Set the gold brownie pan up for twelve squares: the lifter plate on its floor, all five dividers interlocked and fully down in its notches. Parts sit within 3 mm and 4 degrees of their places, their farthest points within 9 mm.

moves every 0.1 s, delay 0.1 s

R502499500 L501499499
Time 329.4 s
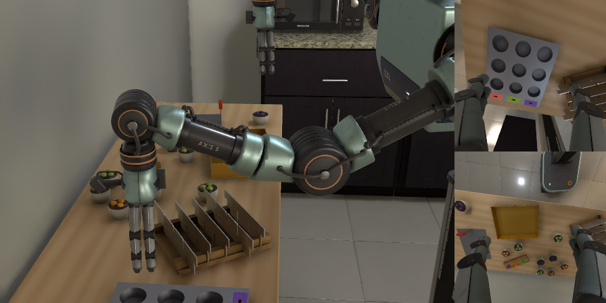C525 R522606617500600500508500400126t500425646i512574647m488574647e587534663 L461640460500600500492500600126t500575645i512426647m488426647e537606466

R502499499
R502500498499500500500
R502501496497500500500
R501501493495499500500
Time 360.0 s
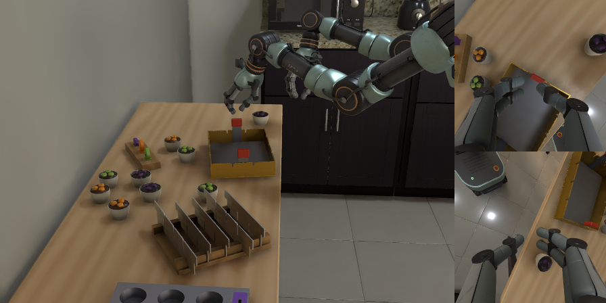C525 R556654686480593468412468463020t500481646i512518647m488517647e635611662 L505654658467590528585516550019t500519645i512483646m488482646e581618588

hold
L501499499
hold
hold
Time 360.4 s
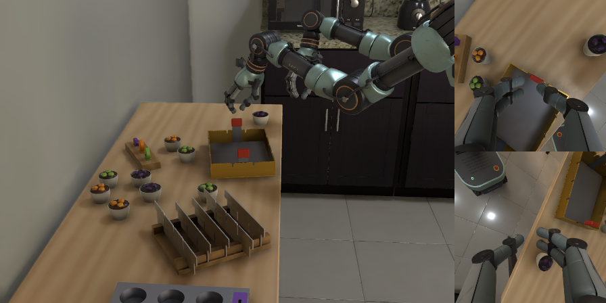C525 R557654686480592468413468463020t500481646i512518647m488517647e635612662 L506654659467590528585516551019t500519645i512483646m488482646e581618588

hold
hold
R506498502501500500500 L498498488t500497500i500502500m500502500
R511498504502500500500 L494498474499500499500t500496500i500504500m500504500
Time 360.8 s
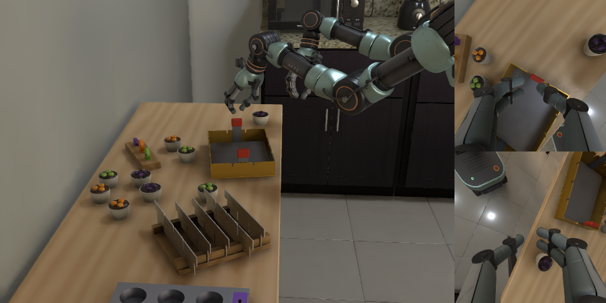C525 R557654686480592468413468463020t500481646i512518647m488517647e635612662 L506654659467590528585516551019t500519645i512483646m488482646e581619587

R518497507503501501500 L490498457498500498500t500499500i500499500m500499500
R523496510504501501500 L488498448498501497500t500492497i500505498m500505498
R528496513505501501500 L486498442497501497500t500499500i500502500m500502500
R530496515505502501500 L486498442497501498500t500494498i500505499m500505499
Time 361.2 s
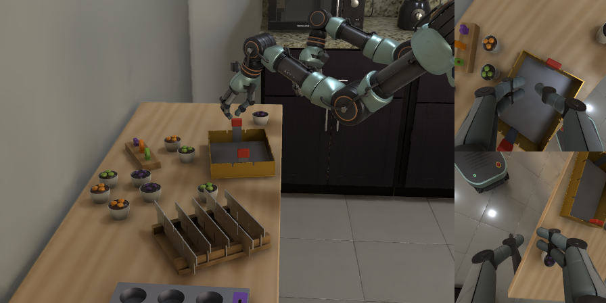C525 R564653690479594473412469463020t500481646i512518647m488517647e641619662 L501653640470592526586514549010t500513644i512486645m488486645e576625575

R531496516505502501500 L486498443497500498500t500488495i500509497m500510497
R532496517505501501500 L486498442497500497500t500502501i500499501m500500501
R533496517506501501500 L485497442497500497500
R531496516506501501500 L486498444498501497500
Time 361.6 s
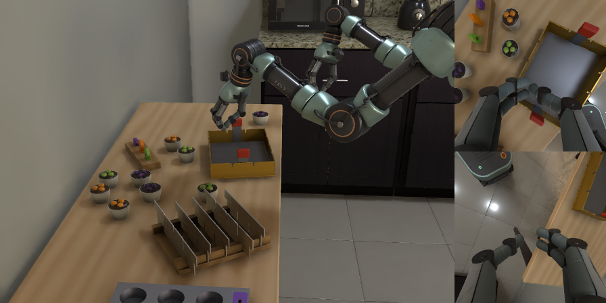C525 R577652697476595480412470462020t500481646i512518647m488517647e651626663 L494653616473594522586513549001t500509643i512490645m488490645e569627557

R531496515505502501500 L486498443498501497500i500498501
R532496516505502501500 L486497443497500498500
R532496516505501501500 L486498443497500498500
R532496516505501501500 L486498444498501498500
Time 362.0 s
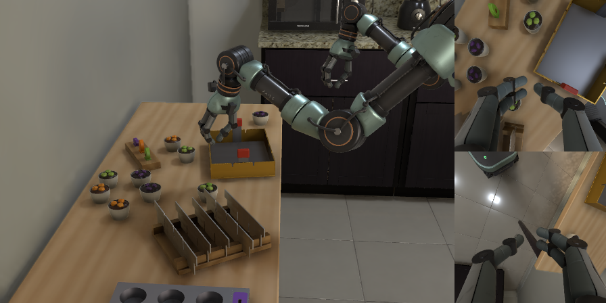C525 R590650704474596489412472462020t500481646i512518647m488517647e662631667 L488652592477595519587512547010t500514645i512487647m488487646e563624537

R532497516505502501500 L486498443497501497500
R532497517506502501500 L486498441497500497500
R531496516506501501500 L487498443498500498500
R532496517505501501500 L486497442497500498500
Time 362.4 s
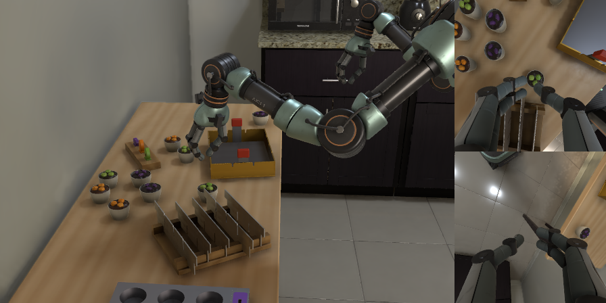C525 R603649711473596497411474462020t500481646i512518647m488517647e675634672 L482652568481597516588510546010t500514645i512487647m488487646e560617519

R529496515505501501500 L486497443497501497500
R525497513504501501500 L486497443497501497500
R518498509503501500500 L486498443497501498500
R512499506502501500500 L486498443497500498500
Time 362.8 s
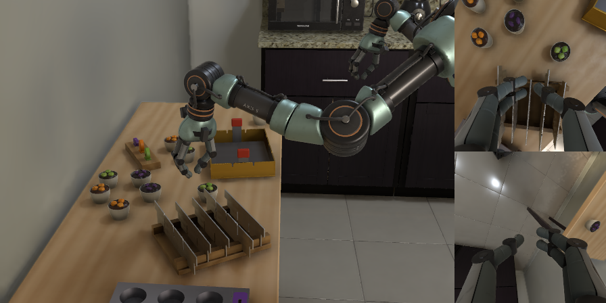C525 R614648717471596504411475462020t500481646i512518647m488517647e688633677 L475651544485598512589508545010t500514645i512487647m488487646e557608508

R506499503 L486498443498500498500
L488498447498500498500
R501499500 L491502460498501499500
L495505475498501499500
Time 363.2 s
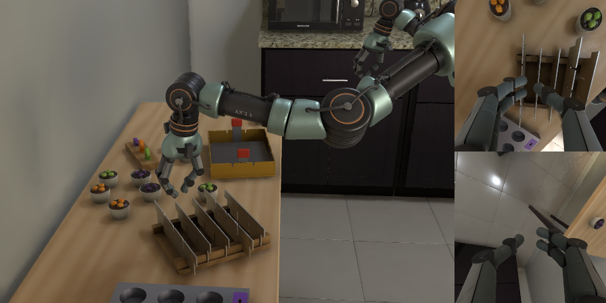C525 R616648718471596505411476462020t500481646i512518647m488517647e690633678 L470651524488599510589507544010t500514645i512487647m488487646e555602505

L499504489
hold
L502499500
hold
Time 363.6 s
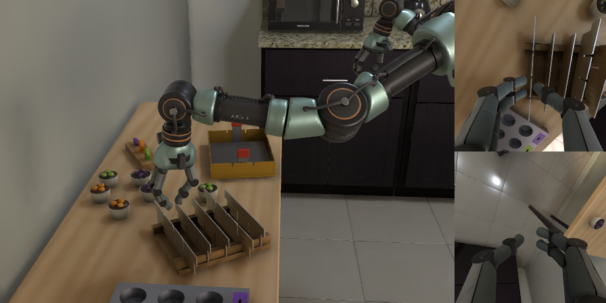C525 R616648718471596505411476462020t500481646i512518647m488517647e690633677 L468653517489599508590507543010t500514645i512487647m488487646e554600506

hold
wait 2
R502500501 L502498501
hold
hold
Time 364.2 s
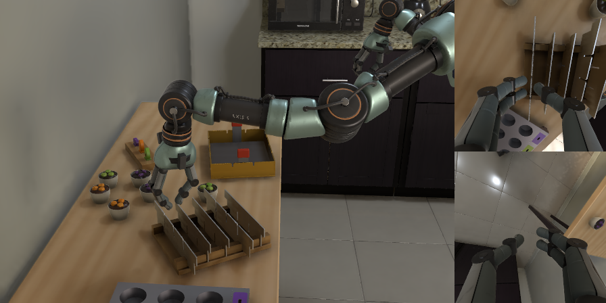C525 R616648718471596505411476462020t500481646i512518647m488517647e690633678 L468653517489599508590507544010t500514645i512487647m488487646e554600506

hold
L502511501
L502524501500499501500
L502534501
L502536500
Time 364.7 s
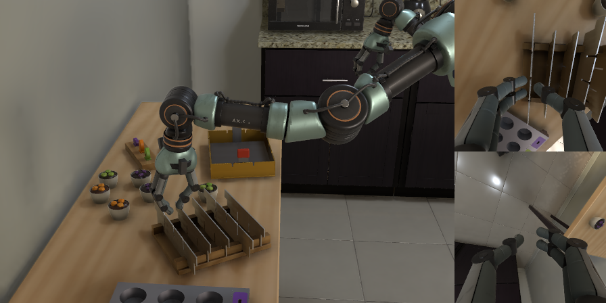C525 R616648718471596505411476462020t500481646i512518647m488517647e690633678 L468660517488599508589507544010t500514645i512487647m488487646e555603508

L502532501
L501524501
L501513501
L502503500
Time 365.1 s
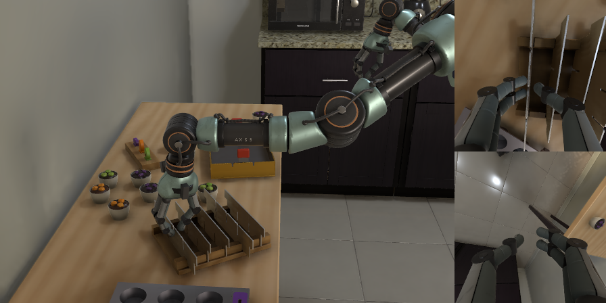C525 R616648718471596505411476462020t500481646i512518647m488517647e690633678 L468673517488599508589507544010t500514645i512487647m488487646e554606512

hold
hold
L501498500
hold
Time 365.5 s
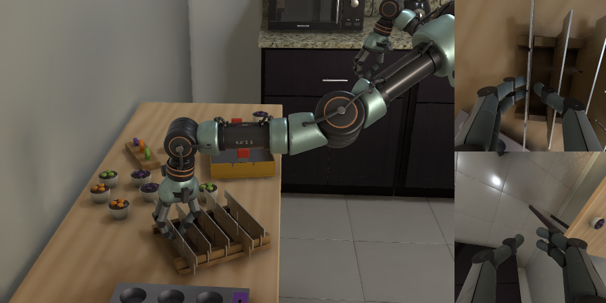C525 R616648718471596505411476462020t500481646i512518647m488517647e690633678 L468673517488599508589507544010t500514645i512487647m488487646e555606512

Lt500496500i500505500m500505500
hold
Lt500495500i500505500m500505500
Lt500495500i500505500m500505500
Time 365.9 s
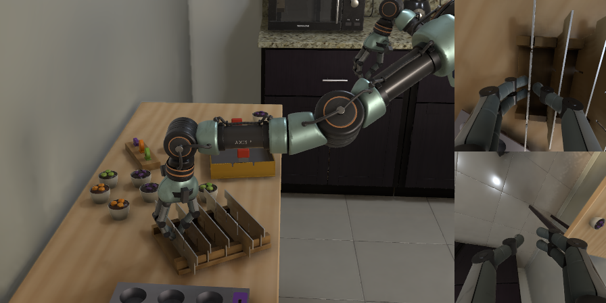C525 R616648718472596505411476462020t500481646i512518647m488517647e690633678 L468673517488599508589507544004t500512645i512490647m488490647e555606512

Lt500495500i500505500m500505500
Lt500495498i500504498m500505498
Lt500484491i500513493m500513493
Lt500473482i500521488m500522487
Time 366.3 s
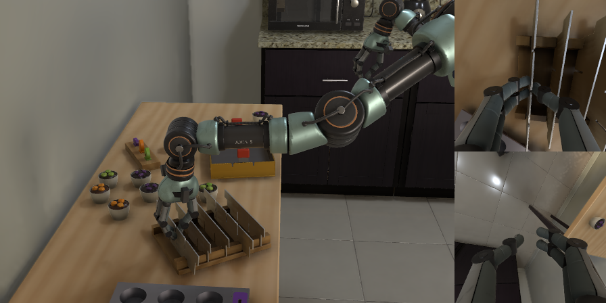C525 R616648718471596505411476462020t500481646i512518647m488517647e690633678 L468673517488599508589507544000t500508645i512494646m488493647e555606512

L502493500t500471480i500523487m500524486
L502483500i500523487m500524486
L502468500t500472482
L502454500
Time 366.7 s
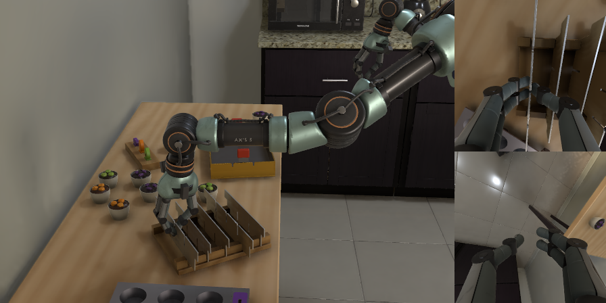C525 R616648718472596505411476462020t500481646i512518647m488517647e690633678 L468669517488599508589507544000t500507644i512494646m488494646e555606511

L504451509500501500500i500524487
L508457524500503500500
L512472539500504500500
L515487550500505500500
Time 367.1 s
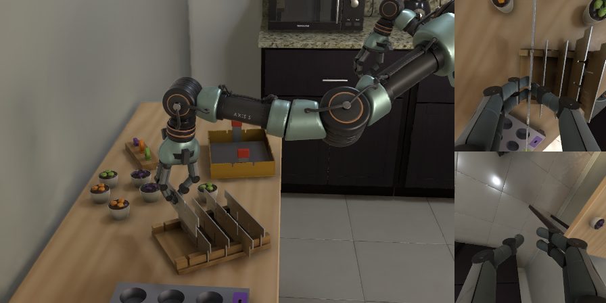C525 R616648718472596505411476462020t500481646i512518647m488517647e690633678 L470650526488599508591508541000t500507644i512494646m488494646e555603506

L516497554500505500500
L516499556500505500500
L516499557500505500500
L516498556500505501500
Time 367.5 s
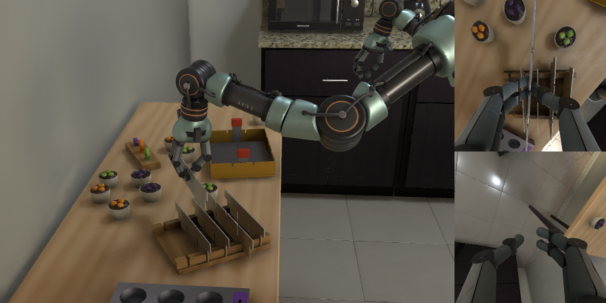C525 R616648718472596505411476462020t500481646i512518647m488517647e690633678 L477650549488599508594508534000t500507644i512494646m488494646e556610516

L517498556500506501500
L517498556500506500500
L516499556500505500500
L516499557500505500500
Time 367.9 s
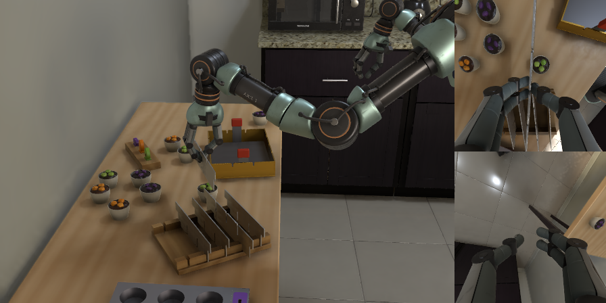C525 R616648718471596505411476462020t500481646i512518647m488517647e690633678 L482650570488599509596509528000t500507644i512494646m488494646e557616527

L516499556500505500500
R501499500 L516498554500506500500
L516498554501506501500
L516499554500505501500
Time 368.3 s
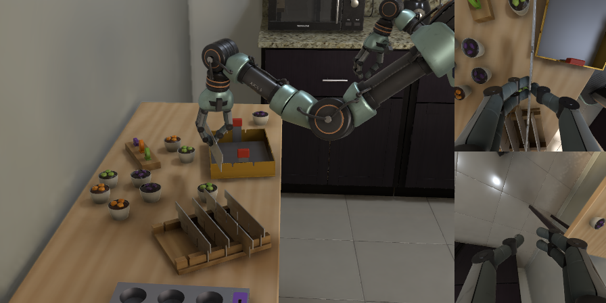C525 R616648719472596505411476462020t500481646i512518647m488517647e690633678 L490650597489599510598509519000t500507644i512494646m488494646e560620551

L516499554500505501500
L517499556500506500500
L516499554500505500500
L516499555500505501500
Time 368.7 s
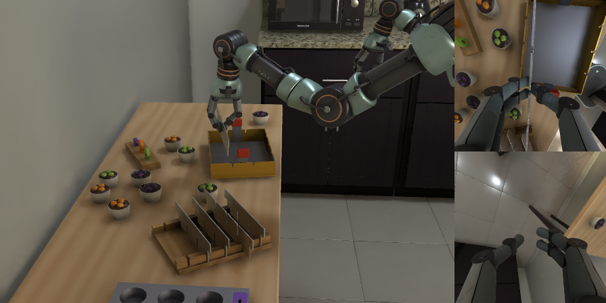C525 R616648719471596505411476462020t500481646i512518647m488517647e690633678 L496650620489599511599509511000t500507644i512494646m488494646e565617570

L513501544500504501500
L509505530501503501500
L505505514501502500500
L503503504
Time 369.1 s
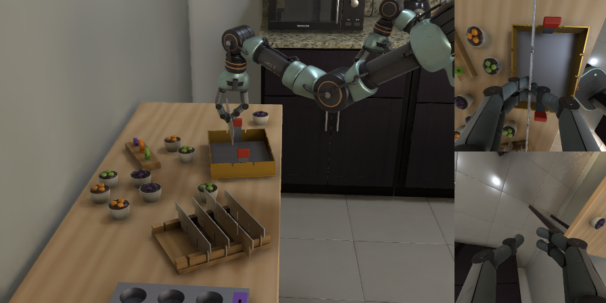C525 R616648719471596505411475462020t500481646i512518647m488517647e690633678 L500652634489599511599510507000t500507644i512494646m488494646e567613579

hold
hold
hold
hold
hold
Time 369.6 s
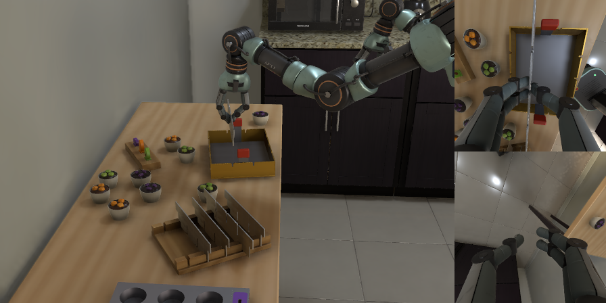C525 R616648719471596505411475462020t500481646i512518647m488517647e690633678 L500652635489599511599510507000t500507644i512494646m488494646e567613579

L500499498
L499499497
hold
hold
hold
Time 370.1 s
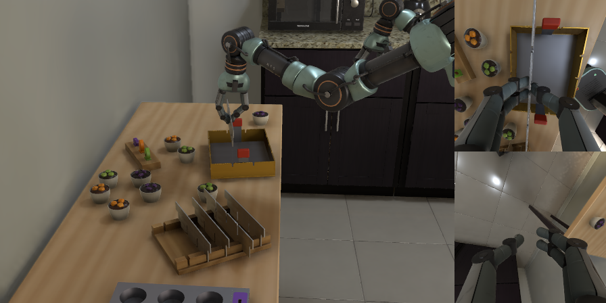C525 R616648719471596505411475462020t500481646i512518647m488517647e690633678 L500652634489599511599510507000t500507644i512494646m488494646e567613579

L501509499503500500500
L500520499506500499500
L499525499507500499500
L498522499506500499500
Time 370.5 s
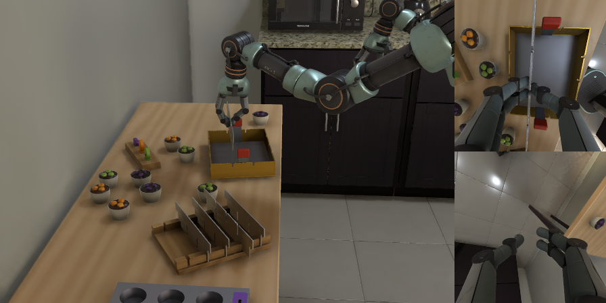C525 R616648719471596505411475462020t500481646i512518647m488517647e690633678 L500658634490598516599509507000t500507644i512494646m488494646e568616576

L500521499
L501517499502500500500
L502510497
L501504494500500500500
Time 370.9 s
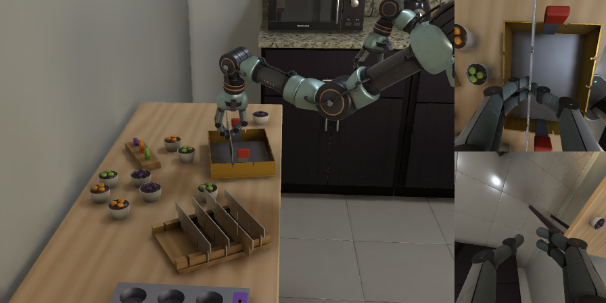C525 R616648719471596505411476462020t500481646i512518647m488517647e690633678 L499666635491597521599508507000t500507644i512494646m488494646e568618575

L501503495498500500500
L501505499496500500500
L501508502494500500500t500473483i500524486m500525486
L501511502494500500500
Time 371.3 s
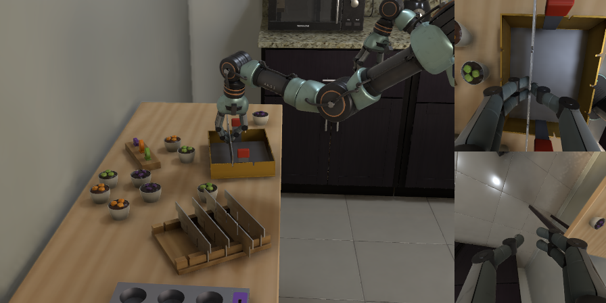C525 R616648719471596505411476462020t500481646i512518647m488517647e690633678 L499669634491598517599508507000t500507644i512494646m488494646e568616576

L500510501496500500500
L501509500
L501508499
L502508498
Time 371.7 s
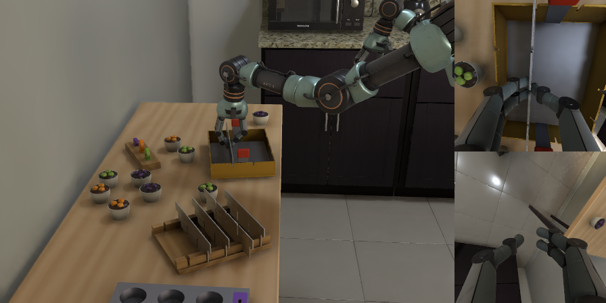C525 R616648719471596505411475462020t500481646i512518647m488517647e690633678 L499673634491599512599508507000t500507644i512494646m488494646e568614578

L501505499
hold
L501500499
hold
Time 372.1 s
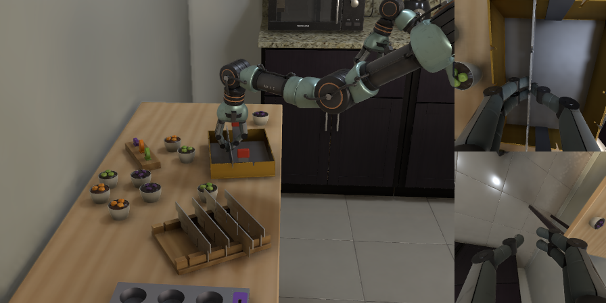C525 R616648719471596505411475462020t500481646i512518647m488517647e690633678 L499675634491599512599508507000t500507644i512494646m488494646e567614578

Lt500479488i500519490m500519490
Lt500493496i500507497m500507497
L501499499t500501500i500499500m500499500
Lt500502500i500498500m500498500
L501497499t500502500i500497500m500497500
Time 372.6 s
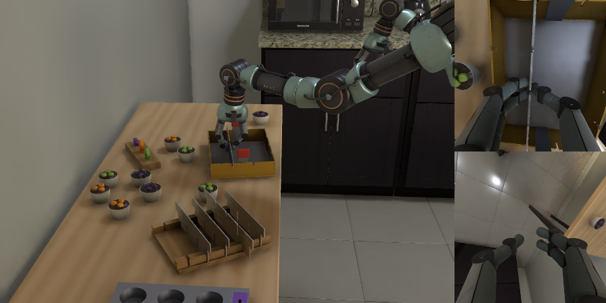C525 R616648719471596505411475462020t500481646i512518647m488517647e690633678 L499675634491599512599508507000t500508645i512493646m488493646e567614578

L501487499t500503500i500496500m500496500
L501475498t500503500
L500460496i500497500m500497500
L498453490500499500500t500502500m500498500
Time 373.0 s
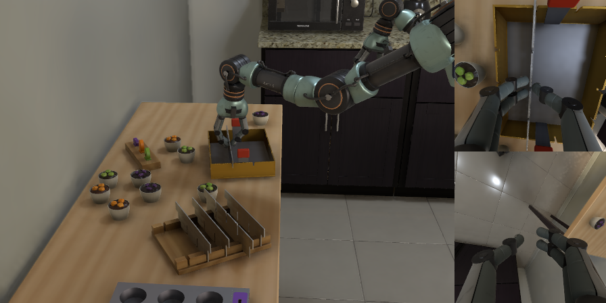C525 R616648719471596505411475462020t500481646i512518647m488517647e690633678 L499670634491599512599508507005t500512645i512489646m488489647e568614578

L490460475498497499500
L483477458496495499500t500501501i500499500
L480490449496494498500t500501501
L481495445496494498500
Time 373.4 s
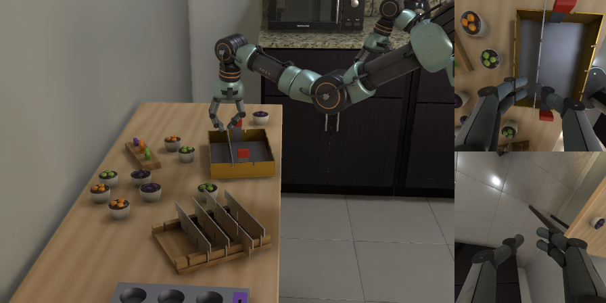C525 R616648719471596505411475462020t500481646i512518647m488517647e690633678 L495655625491599510599508510009t500513645i512487646m488487647e564614574

L484496443496493499500
L487496443496493499500
L490496442496493499500
L494496444496494499500
